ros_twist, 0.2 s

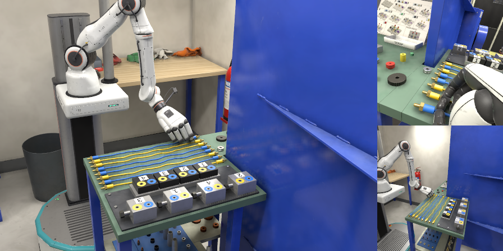R 415 397 0, 16 43 -89, 98 0 18, 0, tips 25 55 154, 27 74 157, 9 61 101, -14 57 90, -30 56 82. Base. Camera 1834 -303 787, -82 40 -41, 43 90 2

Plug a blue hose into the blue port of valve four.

twist: {linear: {x: -0.005, y: -0.002, z: 0.062}, angular: {x: 0.04, y: -0.03, z: 0.31}}
gripper: {position: 0.000}
thumb: {thumb_x: 0.000, thumb_y: 0.000, thumb_z: 0.000}
index: {index_x: 0.000, index_y: 0.000, index_z: 0.000}
middle: {middle_x: 0.001, middle_y: 0.002, middle_z: -0.021}
ring: {ring_x: 0.001, ring_y: -0.001, ring_z: -0.018}
little: {little_x: 0.002, little_y: 0.005, little_z: -0.017}
cmd_vel: {linear: {x: 0.000, y: 0.000}, angular: {z: 0.00}}
